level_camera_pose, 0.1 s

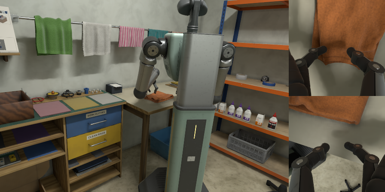R 321 438 1633, -31 94 15, 43 0 90, 30, tips 0 -24 145, 23 103 129, 0 23 147, -23 102 129. L 97 455 1665, 18 96 23, 78 0 -62, 40, tips 0 30 145, 23 -101 131, 0 -28 147, -23 -103 129. Base. Camera 1286, 2 29 96, 100 -6 0
R580610658469594515543500590030t500500500i500500500m500500500r500500500 L524614666518596523578500438040t500500500i500500500m500500500r500500500 B500500500

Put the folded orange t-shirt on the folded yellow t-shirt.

R581610660468594514543501590030i500500499r500500501 L526614667518596522578500438040i500497497 B526471523
